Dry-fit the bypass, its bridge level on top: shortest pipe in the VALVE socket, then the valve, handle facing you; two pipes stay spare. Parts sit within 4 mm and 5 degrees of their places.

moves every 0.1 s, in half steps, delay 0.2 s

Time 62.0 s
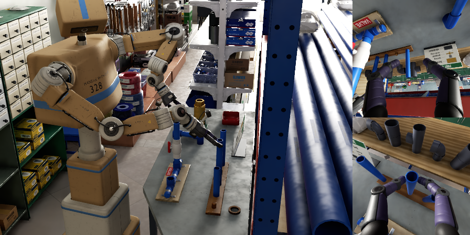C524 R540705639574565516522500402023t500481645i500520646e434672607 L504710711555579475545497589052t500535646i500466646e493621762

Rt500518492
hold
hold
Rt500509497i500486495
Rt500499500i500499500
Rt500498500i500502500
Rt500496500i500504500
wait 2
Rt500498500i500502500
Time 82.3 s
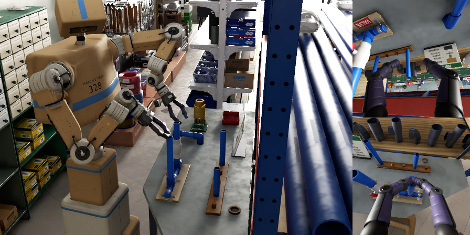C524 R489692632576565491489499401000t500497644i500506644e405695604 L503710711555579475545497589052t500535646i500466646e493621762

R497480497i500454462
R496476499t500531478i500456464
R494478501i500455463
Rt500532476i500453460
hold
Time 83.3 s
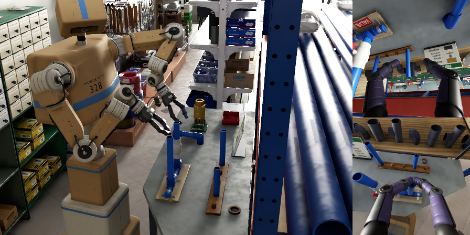C524 R487689632574566491489499401000t500498644i500507645e403696610 L504711713556579475544497590050t500534646i500466646e493624766

R432552454490502510500t500469502i500530503 L485550578511494493500e455574608
R455550442490504510500t500477502 L484542567514494493500e457550574
R466548431491506511500i500513500 L484540557515494494500e454542568
R463550415488506511500t500498500 L489550564524492493500e471534541
R457552405487508510500i500500499e432490444 L491562573530492491500e493530499
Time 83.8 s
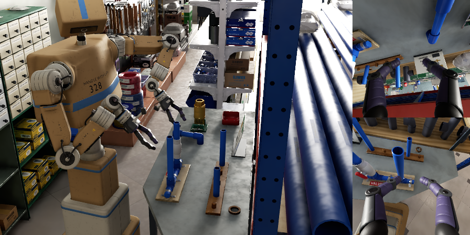C524 R472700623570570485488490401047t500467646i500530647e389699603 L501722729560578483540489591050t500534646i500467646e485638786

R457546405488508508500t500501500e435486447 L503564562532494493500e495542491
R462538414491508508500e445486457 L516562547528496497500e482556503
R471522440492506506500 L516546531520498501500e478544508
R480512465493504505500t500501500i500499500 L510528519512498502500e486530504
R488504483 L505512507e493514502
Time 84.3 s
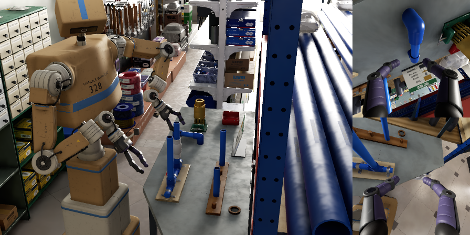C524 R463713600562574474484479404052t500465646i500534646e372697590 L502738746564576506533465587050t500534646i500467646e479650790

L502502501e499504502
hold
hold
hold
hold
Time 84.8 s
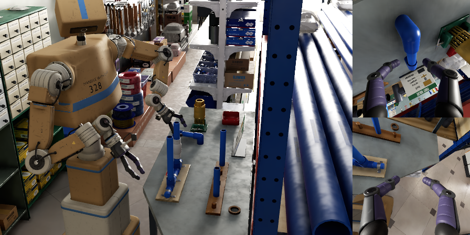C524 R460715595560574471483476404051t500466646i500533646e369695587 L504742748563577511533461586050t500534646i500467646e477653791

hold
R499498502
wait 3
L513514503t500495500i500504501
L526530506
L531530507t500494500i500505500
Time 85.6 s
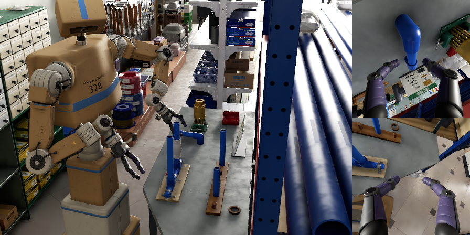C524 R460715595560574470483476404051t500466646i500533646e370695587 L504742748563577511533461586050t500534646i500467646e477653791

L525524505t500494500i500505500
L512514502t500494500i500506500
Lt500494500i500505500
Lt500494500i500505500
Lt500494500i500506500
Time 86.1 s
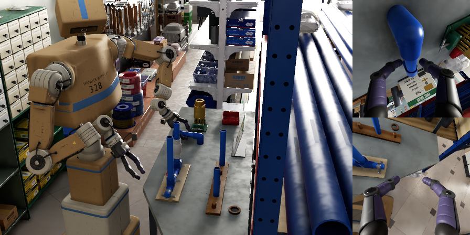C524 R461715595560574470483476404051t500466646i500533646e370695587 L510749749564576511533461586035t500525646i500473647e482652785

Lt500494500i500505500
Lt500496498i500505498
Lt500489495i500516494
Lt500482492i500527488
Lt500481492i500529487
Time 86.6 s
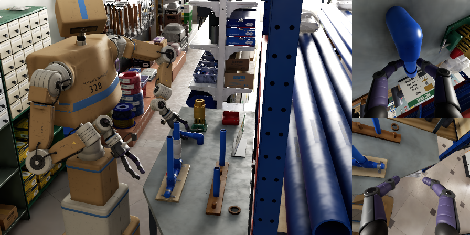C524 R460715595560574470483476404051t500466646i500533646e370695587 L510749749563577511533461586025t500519646i500478647e482652785

Lt500481492
hold
hold
L497482500t500474487i500539479
L498462499500502500500t500472485i500542476
L500436490500508500500t500471485
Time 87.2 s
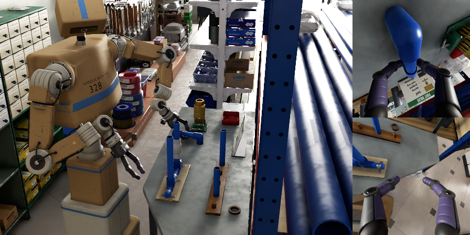C524 R460715595560574470483476404051t500466646i500533646e370695587 L510749749563577511533461586022t500518646i500479646e482652785

L503418474500516500500
L508412452500530500500t500472485i500542475e496466520
L512416432501542498500e510458503
L512418419501546498500e519456490
L509420417500542500500e523460478
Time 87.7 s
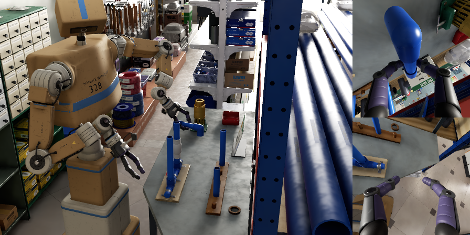C524 R460715595560574470482476404051t500466646i500533646e370695587 L512731742564577500547461579021t500517645i500479646e479647792

L505422416500540500500e528458469
L501422410500538500500e532456459
Re500500500 L497426412500536500500e530454454
L497424409500536500500e527452455
L493426408500534500500e524452449
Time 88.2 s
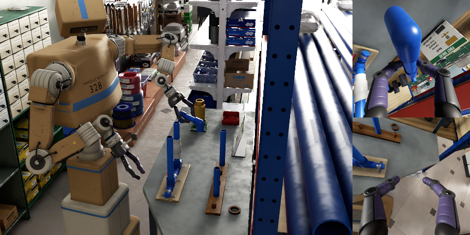C524 R460715595560574470483476404051t500466646i500533646e370695587 L514712719560577476573461557021t500517645i500479646e485635787

L490426409500532500500e520450447
L484428406500532500500
L481432407500532500500
L477436408500532500500
L472436405498534499500
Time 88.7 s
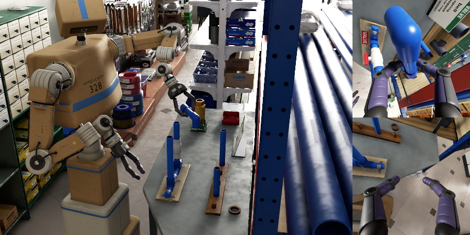C524 R460715595560574470482476404051t500466646i500533646e370695587 L512693695550577460586461532021t500517645i500479646e491623773

L465442404498534499500
L461450403499534502500e503470440
L454462402499536502500
L449474404498536499500
L451494418498532499500
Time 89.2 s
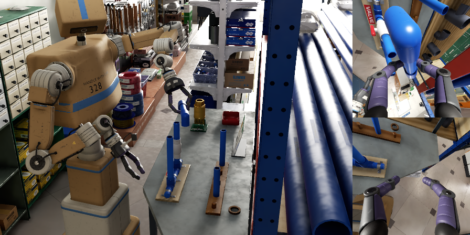C524 R460715595560574470482476404051t500466646i500533646e370695587 L504679669535577447592461505021t500517645i500479646e493614758

L458510434498526499500
L470512457500518497500
L481508476500512497500
L489502488498506499500
hold
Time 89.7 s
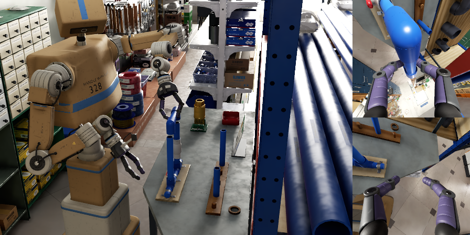C524 R460715595560574471482476404051t500466646i500533646e370695587 L493680651523577440590460483021t500517645i500479646e493615744

hold
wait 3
L498498506
hold
hold
L499496504
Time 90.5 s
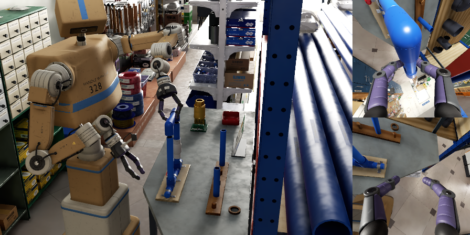C524 R460715595560574471483476404051t500466646i500533646e369695587 L493680650522576439590460482021t500517645i500479646e493616743

hold
hold
L500502500
L503506500500500503500
L503506500502502504500
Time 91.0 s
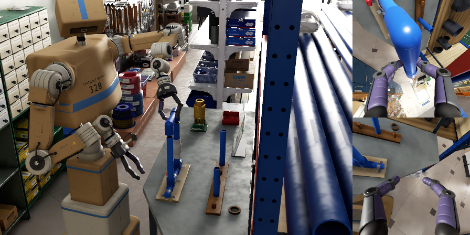C524 R460715595560574471483476404051t500466646i500533646e369695587 L493680650522576439590460482021t500517645i500479646e493616743

L503506500
L502506501
L499508502
L499508502
L497508503
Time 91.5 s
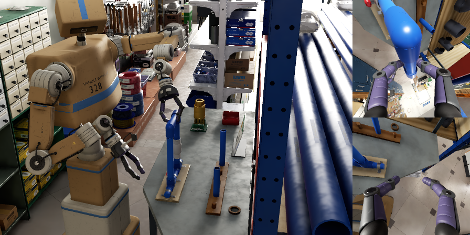C524 R460715595560574471482476404051t500466646i500533646e369695587 L494683649520577440590461481021t500517645i500479646e494618743

L497508503
L497508503
L497508503
L497508503
L497508503
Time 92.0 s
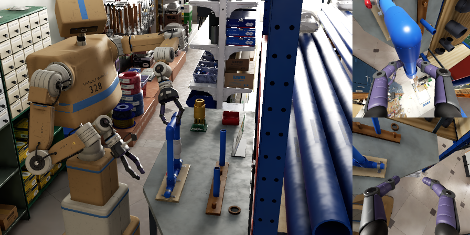C524 R460715595560574471483476404051t500466646i500533646e369695587 L494686649520577440590461481021t500517645i500479646e494620743

L497508503
L497508503
L497506503
L497504503
hold
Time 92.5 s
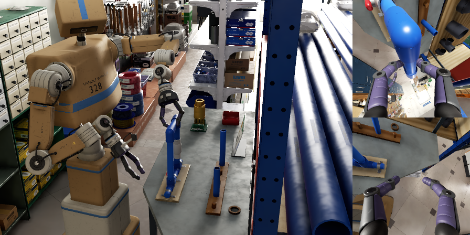C524 R460715595560574471483476404051t500466646i500533646e369695587 L494689650520577440590461481021t500517645i500479646e494622743

L499496502
L499496502
hold
hold
hold
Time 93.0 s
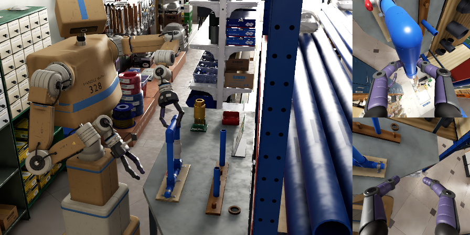C524 R460715595560574471483476404051t500466646i500533646e370695587 L494689649520577440590461481020t500517645i500480645e494622743

hold
L497498503t500475488i500539479
Lt500488496i500519493
Lt500501500i500500501
Lt500502500i500498500
Lt500504500i500496500
L497496503t500514500i500488500
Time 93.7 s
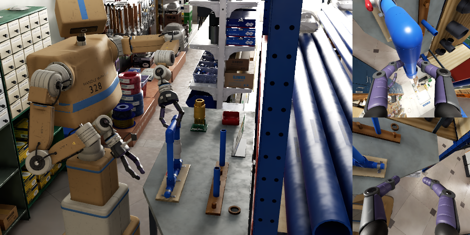C524 R460715595560574471482476404051t500466646i500533646e369695587 L494689650520577440590461481023t500519646i500479646e494622743

L496488507t500515500i500486500
L494478516t500510500i500492500
L487462531
L483446546499500502500
L479438560499498504500
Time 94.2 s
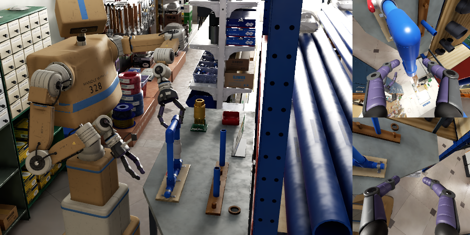C524 R460715595560574471483476404051t500466646i500533646e369695587 L493686652520577440590461481050t500533646i500466646e494621744

L475438575499498507500
L475446583497500510500
L478454583497500513500
L483466564498500512500
L487476544501500508500
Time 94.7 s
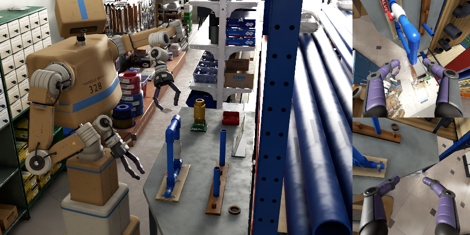C524 R460715595560574471483476404051t500466646i500533646e369695587 L488672669517577438592466483050t500533646i500467646e492612761

L493488521
L496494507500500503500
hold
hold
hold
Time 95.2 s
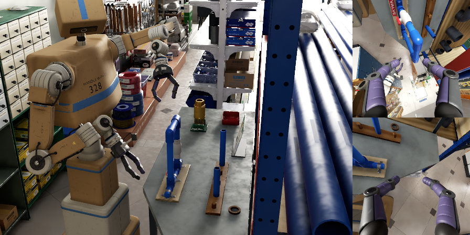C524 R460715595560574471483476404051t500466646i500533646e370695587 L486668677513577438594471483050t500533646i500467646e489611772

hold
L498496499
L497496497
hold
L497498500
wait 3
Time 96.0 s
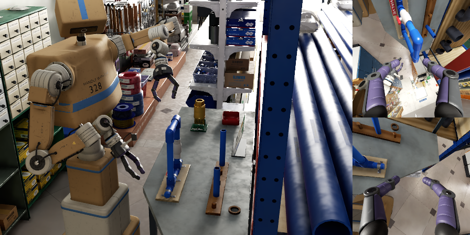C524 R460715595560574471483476404051t500466646i500533646e370695587 L486668676513577438594471483050t500533646i500467646e489611772

hold
hold
hold
hold
hold
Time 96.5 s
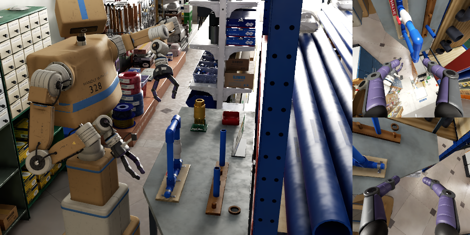C524 R460715595560574471483476404051t500466646i500533646e370695587 L486668676513577438594471483050t500533646i500467646e489611772

done
